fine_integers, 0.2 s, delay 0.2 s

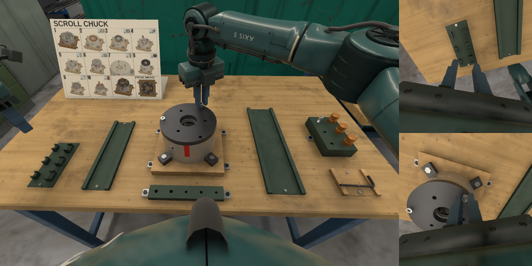R 540 9 1005, -1 -1 -100, 49 -87 0, 12. L 408 443 1028, 1 0 -100, -49 -87 -1, 29. Base. Head 2 47. Camera 108 2 1331, 68 2 -73, 3 -100 0
53958,859,100500,30356,7951,-149,1181,40844,44332,102770,-30333,7962,-194,2873,0,0,0,280,8201

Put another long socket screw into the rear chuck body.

53959,859,100800,30356,7951,-149,0,40883,44333,102738,-30335,7963,-185,2873,2,3,0,290,8201
